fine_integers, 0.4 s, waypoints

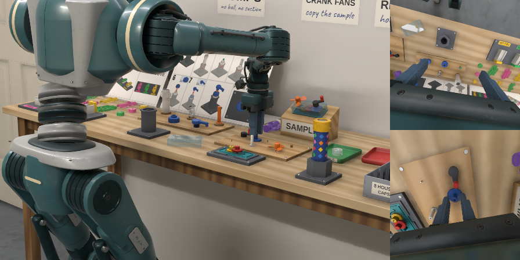R 544 -175 39, -1 0 -100, 100 0 -1, 23. L 410 198 305, 0 0 -100, 0 100 0, 110. Base. Camera -1061 -1267 562, 74 62 -26, 64 -77 1
54374,-17487,3935,-22162,-22234,89,2299,41017,19811,30500,-27,31415,-9,11000,0,0,0

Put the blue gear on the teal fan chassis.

54370,-17511,3282,-22171,-22244,69,2299,41011,19807,30502,-27,31415,-10,11000,-4,-1,-1
